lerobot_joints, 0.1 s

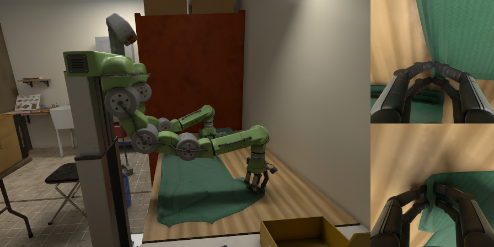R joints -2 24 37 39 136 125 -73, 622 -178 14, 0 0 -100, -86 -51 0, 14, tips 19 -17 145, 18 13 144, -18 13 144, -18 -13 144. L joints 15 -14 72 50 50 -133 34, 503 309 33, 5 0 -100, -100 1 -5, 0, tips 18 9 144, 18 -6 143, -18 -7 143, -18 7 143. Torso joints 660. Base. Camera 273 -935 533, 5 97 -25, 100 -6 -5
{"right_j1.pos": -2.1, "right_j2.pos": 24.1, "right_j3.pos": 37.3, "right_j4.pos": 39.5, "right_j5.pos": 135.7, "right_j6.pos": 125.5, "right_j7.pos": -73.1, "right_grip.pos": 11, "right_thumb_x.pos": 18.5, "right_thumb_y.pos": -16.9, "right_thumb_z.pos": 145.1, "right_index_x.pos": 18.4, "right_index_y.pos": 13.1, "right_index_z.pos": 144.0, "right_middle_x.pos": -18.4, "right_middle_y.pos": 13.4, "right_middle_z.pos": 144.0, "right_ring_x.pos": -18.4, "right_ring_y.pos": -13.4, "right_ring_z.pos": 144.1, "left_j1.pos": 15.1, "left_j2.pos": -13.8, "left_j3.pos": 71.6, "left_j4.pos": 50.4, "left_j5.pos": 49.9, "left_j6.pos": -133.2, "left_j7.pos": 33.7, "left_grip.pos": 0, "left_thumb_x.pos": 18.3, "left_thumb_y.pos": 9.0, "left_thumb_z.pos": 144.2, "left_index_x.pos": 18.4, "left_index_y.pos": -5.9, "left_index_z.pos": 142.6, "left_middle_x.pos": -18.4, "left_middle_y.pos": -7.2, "left_middle_z.pos": 143.3, "left_ring_x.pos": -18.4, "left_ring_y.pos": 7.4, "left_ring_z.pos": 143.2, "t1.pos": 660.5, "forward.pos": 0.0, "left.pos": 0.0, "turn_left.pos": 0.0}

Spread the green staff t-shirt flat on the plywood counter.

{"right_j1.pos": -2.0, "right_j2.pos": 24.0, "right_j3.pos": 37.2, "right_j4.pos": 39.5, "right_j5.pos": 135.8, "right_j6.pos": 125.4, "right_j7.pos": -73.1, "right_grip.pos": 17, "right_thumb_x.pos": 18.5, "right_thumb_y.pos": -18.8, "right_thumb_z.pos": 146.1, "right_index_x.pos": 18.4, "right_index_y.pos": 19.4, "right_index_z.pos": 146.2, "right_middle_x.pos": -18.4, "right_middle_y.pos": 19.8, "right_middle_z.pos": 146.1, "right_ring_x.pos": -18.4, "right_ring_y.pos": -19.5, "right_ring_z.pos": 146.1, "left_j1.pos": 15.1, "left_j2.pos": -13.7, "left_j3.pos": 71.6, "left_j4.pos": 50.4, "left_j5.pos": 49.8, "left_j6.pos": -133.2, "left_j7.pos": 33.7, "left_grip.pos": 0, "left_thumb_x.pos": 18.3, "left_thumb_y.pos": -9.9, "left_thumb_z.pos": 134.1, "left_index_x.pos": 18.4, "left_index_y.pos": 19.2, "left_index_z.pos": 127.5, "left_middle_x.pos": -18.4, "left_middle_y.pos": 19.7, "left_middle_z.pos": 127.3, "left_ring_x.pos": -18.4, "left_ring_y.pos": -19.5, "left_ring_z.pos": 127.3, "t1.pos": 660.3, "forward.pos": -0.1, "left.pos": 0.0, "turn_left.pos": 0.0}
